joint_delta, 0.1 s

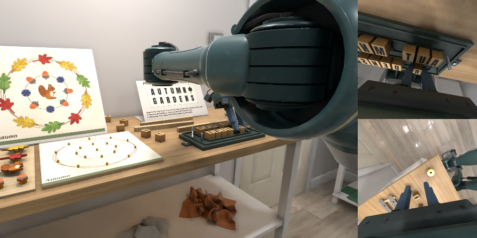R joints 95 66 -83 114 -84 100 -23, 405 -300 92, 1 -1 -100, -94 33 -1, 33. L joints 88 5 -91 75 -62 98 -107, 374 -43 33, -51 -1 -86, 1 -100 0, 21. Torso joints 274. Base. Camera -133 480 234, 83 -49 -25, -51 -86 2

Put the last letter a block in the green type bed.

R490471502491494494420502 L502500501500501502501512 B500500500
